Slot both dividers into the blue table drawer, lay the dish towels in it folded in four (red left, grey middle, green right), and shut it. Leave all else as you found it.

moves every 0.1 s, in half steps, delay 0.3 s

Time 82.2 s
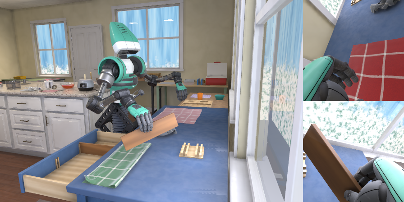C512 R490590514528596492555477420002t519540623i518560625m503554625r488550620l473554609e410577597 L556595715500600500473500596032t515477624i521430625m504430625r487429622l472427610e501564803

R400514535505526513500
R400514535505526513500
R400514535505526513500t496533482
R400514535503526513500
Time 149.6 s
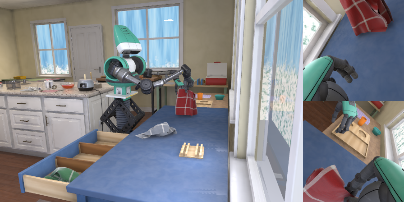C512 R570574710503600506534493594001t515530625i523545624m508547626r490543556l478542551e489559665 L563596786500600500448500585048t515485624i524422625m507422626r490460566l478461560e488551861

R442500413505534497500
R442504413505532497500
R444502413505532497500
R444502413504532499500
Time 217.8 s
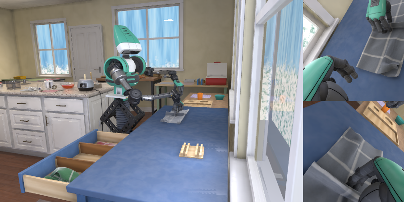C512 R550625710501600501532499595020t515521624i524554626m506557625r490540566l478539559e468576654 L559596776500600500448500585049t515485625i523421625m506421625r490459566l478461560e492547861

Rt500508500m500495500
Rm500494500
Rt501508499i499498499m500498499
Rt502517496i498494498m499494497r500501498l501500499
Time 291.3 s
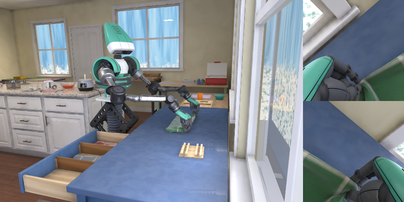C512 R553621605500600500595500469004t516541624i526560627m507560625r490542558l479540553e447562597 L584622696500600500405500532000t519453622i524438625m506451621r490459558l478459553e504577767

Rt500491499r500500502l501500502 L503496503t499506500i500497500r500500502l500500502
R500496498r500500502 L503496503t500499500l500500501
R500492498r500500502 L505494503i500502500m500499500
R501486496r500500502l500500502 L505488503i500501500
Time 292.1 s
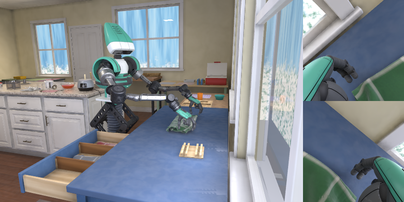C512 R554619603500600500595500469072t515503625i524591625m506590625r490541565l479539559e447561597 L586619697500600500405500532048t515485624i524422625m507422626r490460566l479461559e505576767

R497462530500476500500 L485456521500510500500
R500484537500466500500 L483476521500512502500
R503496542500462500500 L483488521500514502500
R502500544500462498500 L481492522500516500500
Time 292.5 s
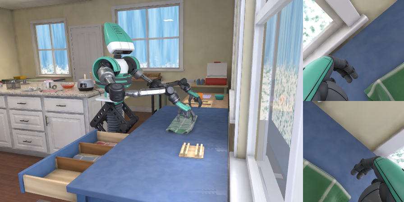C512 R553607606500600500597500475072t515503625i524591625m506590625r490540566l478539560e446557594 L584606700500600500406500535048t515485624i524422625m507422626r490460566l479461559e506573772

R500500545502464498500 L478492524500514500500
R498500545502464500500 L478492524500514500500
R500500545500462500500 L478492524500514502500
R500502545500462498500 L478492524500514502500
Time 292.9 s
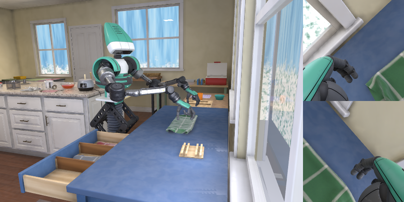C512 R553606615500600500600500502072t515503625i524591625m506590625r490540566l478539560e446557594 L580604705500600500410500544048t515485624i524422625m507422626r490460566l479461559e505572779

R500502545500464498500 L478494524500514500500
R500500543500464500500 L479492522500516500500
R500500545502462500500 L478492524500516500500
R500500545502462498500e522498511 L480492524500514500500
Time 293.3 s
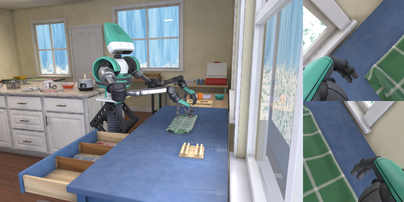C512 R553606625501600500595499530072t515503625i524591625m506590625r490540566l478539560e448557595 L576602710500600500415500553048t515485624i524422625m507422626r490460566l479461559e502572786

R500500543500464498500 L478494524500514502500
R502500544500464498500 L478492524500514502500
R500502545500462500500 L478492524500514500500
R500500545500462500500 L478492524500514500500
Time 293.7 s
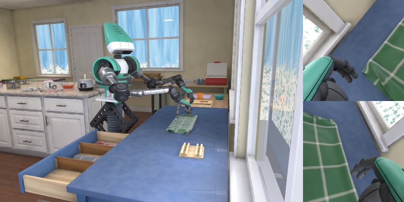C512 R553606634501600501584499555072t515503625i524591625m506590625r490540566l478539560e452558598 L571601715500600500422500562048t515485624i524422625m507422626r490460566l479461559e499570793

R500500545500464500500 L480492524500514500500
R500500545502464500500 L480492524500514502500
R500500545502462498500 L478492524500514502500
R500502543500464498500 L479492522500514500500
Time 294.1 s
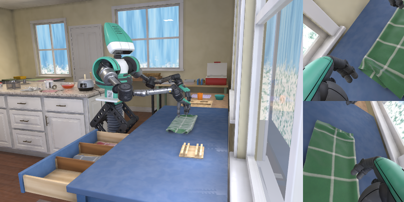C512 R553607644501600501565499576072t515503625i524591625m506590625r490540566l478539560e457558602 L566599720500600500429500570048t515485624i524422625m507422626r490460566l479461559e496568800

R501508541500466500500 L479494522500514500500
R500518535500468500500 L481494520500512500500
R501532523500480500500 L489496512500508502500
R500540508
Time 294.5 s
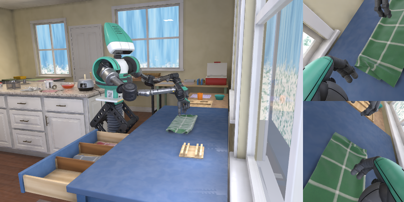C512 R553607653501600501543498590072t515503625i524591625m506590625r490540566l478539560e464559608 L562597725500600500436500577048t515485624i524422625m507422626r490460566l479461559e493565806

R500530500
hold
R498500500
hold
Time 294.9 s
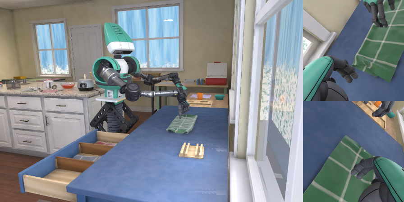C512 R554614657500600501531499595072t515503625i524591625m506590625r490540566l478539560e468561615 L560597727500600500440500580048t515485624i524422625m507422626r490460566l479461559e491563809

hold
R500502500
R505512497
R507526495
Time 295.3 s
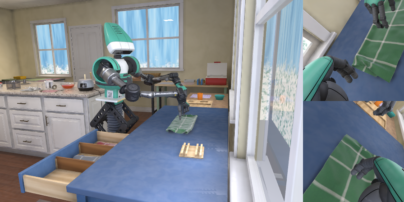C512 R553615657501600501531498595072t515503625i524591625m506590625r490540566l478539560e467561614 L560597727499600500440500580048t515485624i524422625m507422626r490460566l479461559e491563809

R507532495
R509532496
R510530494
R507528495
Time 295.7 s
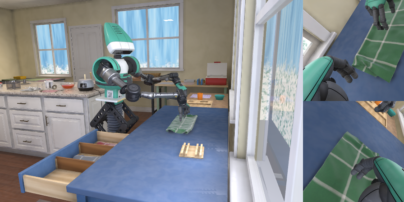C512 R554618657500600502532498595072t515503625i524591625m506590625r490540566l478539560e468562616 L560597727499600500440500580048t515485624i524422625m507422626r490460566l479461559e491563809

R503520497
R500510500
hold
hold
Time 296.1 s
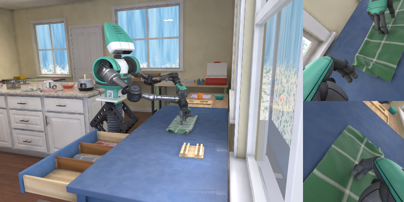C512 R556624656500600502532498595073t515503625i524591625m506590625r490540566l478539560e470563620 L560597727499600500440500580048t515485624i524422625m507422626r490460566l479461559e491563809

R500506498t500502500
hold
hold
hold
hold
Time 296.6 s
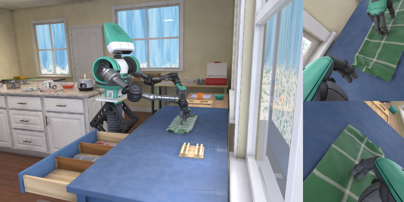C512 R556625656500600501532499595073t516502624i524591625m506590625r490540566l478539560e470563620 L560597727499600500440500580048t515485624i524422625m507422626r490460566l479461559e491563809

Rt499506500i500493500m500495500
hold
Ri500494500m500495500
Rt500506500i500494500m500495500
Rt500506500i500494500m500495500
Rt500506500i500494500m500495500
Rt500507500i500495500m500495500
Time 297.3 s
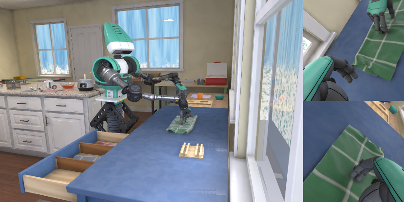C512 R556625656500600501532499595066t515504624i524584625m506586625r490540566l478539560e470563620 L560597727499600500440500580048t515485624i524422625m507422626r490460566l479461559e491563809

Ri500495500m500495500
Rt500507500m500496500
Rt500507500i500496500m501496500
Ri500496500m501496500
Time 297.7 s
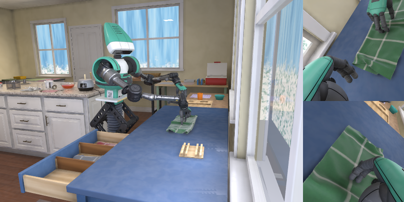C512 R556625656501600501532499595057t515507624i524577625m506580625r490540566l478539560e470563620 L560597727499600500440500580048t515485624i524422625m507422626r490460566l479461559e491563809

Rt500507500i500496500m500496500
Ri500496500m500496500
Rt500506500i500496500m500496500
Rt500506500i500496500m500496500
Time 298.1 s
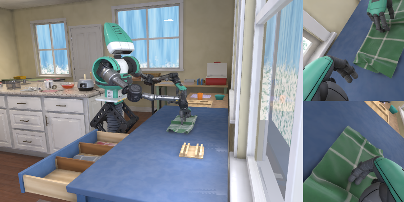C512 R556625656501600501532499595049t515510624i524572625m507576625r490540566l478539560e470563620 L560597727499600500440500580048t515485624i524422625m507422626r490460566l479461559e491563809

Rt500507500i500496500m500496500
Ri500496500m500496500
Rt500506500i500496500m500496500
Rt500506500i500496500m500496500
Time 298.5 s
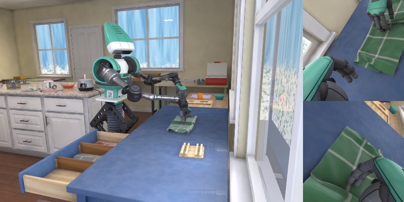C512 R556624656501600501532499595041t515513624i524567625m506571625r490540566l478539560e470563620 L560597727499600500440500580048t515485624i524422625m507422626r490460566l479461559e491563809

Rt500506500i500496500m500496500
Rt500506500i500496500m500496500
Rt500506500i500495500m500495500
Rt500507500i500495500m500495500
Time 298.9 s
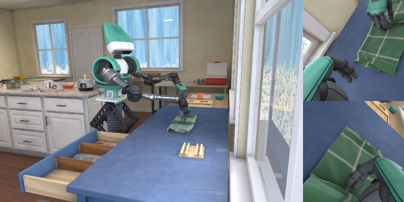C512 R556624656501600501532499595034t515516624i524563625m506567625r490540566l478539560e470563620 L560597727499600500440500580048t515485624i524422625m507422626r490460566l479461559e491563809

Ri500495500m500495500
Rt501507500i500495500m500495500
Rt501507500i500495500m500495500
R498506500t501507500i500494500m500495500
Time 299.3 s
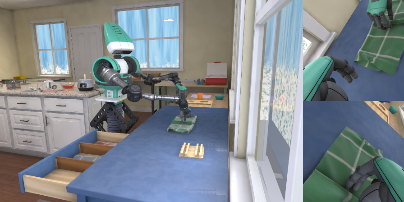C512 R556624656501600501532499595026t514518624i524558625m506561625r490540566l478539560e470563620 L560597727500600500440500580048t515485624i524422625m507422626r490460566l479461559e491563809

Rt500508500i500494500m500495500
Rt500508500i499493499m500495500
Rt500509500m500495500
Rt500509499m500495500
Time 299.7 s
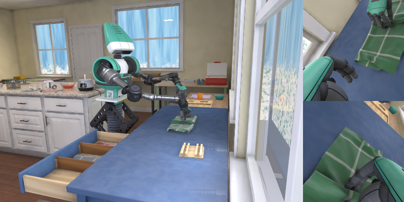C512 R556624656501600501532499595016t515523625i524552626m506556625r490540566l478539560e470563620 L560597727499600500440500580048t515485624i524422625m507422626r490460566l479461559e491563809

Rt501509500m500495500
Rt501512497i499497499m499496498
Rt502520494i498493497m499492495r500500497l500500497
Rt503528490i497490496m498488493l501500497
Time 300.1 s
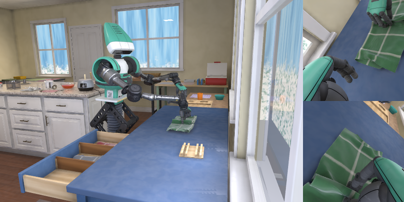C512 R556624656501600501532499595005t514528625i523546624m507550626r490540566l478539560e470563620 L560597727500600500440500580048t515485624i524422625m507422626r490460566l479461559e491563809

Rr500500497
Rr500500497l501501498
Ri495493497l501501498
Rr500500497l500500498
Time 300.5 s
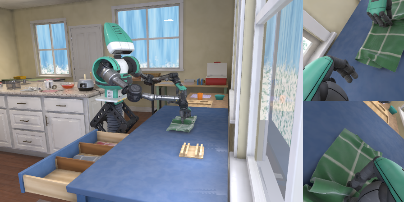C512 R556624656501600501532499595001t515531625i525545624m508548625r490540563l479539557e470563620 L560597727499600500440500580048t515485624i524422625m507422626r490460566l479461559e491563809

Rr500500497l500500498
Ri497491496l500500498
Rr500501497l500501498
R500490500l500501498
R500472498
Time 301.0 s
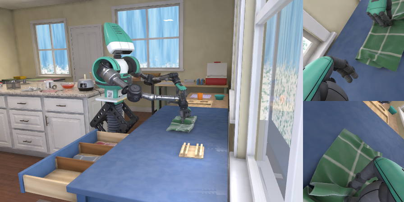C512 R556624656501600501532498595000t514531625i522546624m508547625r490540560l479540554e470563620 L560597727499600500440500580048t515485624i524422625m507422626r490460566l479461559e491563809

R500456498r499501499l500501499
R498444498l500501499
R498432500r499501499
R500418500502500498500r500502499
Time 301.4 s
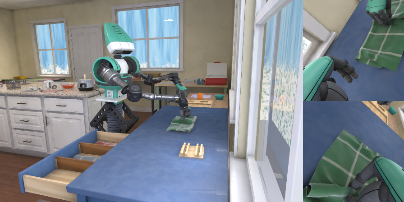C512 R556622656501600501532499595000t514532625i521546624m508547625r490541557l478541552e470563619 L560597727499600500440500580048t515485624i524422625m507422626r490460566l479461559e491563809

R500406498
R500398498502500500500
R500394498502500500500e508458483
R500394500504500501500e509456486
